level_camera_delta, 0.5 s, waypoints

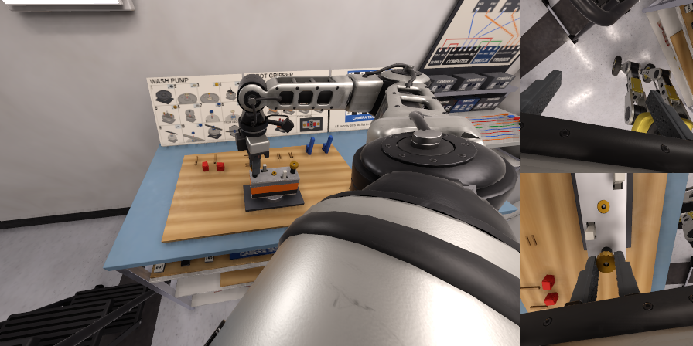R -16 345 374, 0 100 0, 29 0 -96, 22. L -423 117 -207, 0 100 0, 63 0 77, 110. Base. Head -51 45. Camera 504, 0 70 71, 100 0 0

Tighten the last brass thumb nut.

R500499501500448500510 L500500500
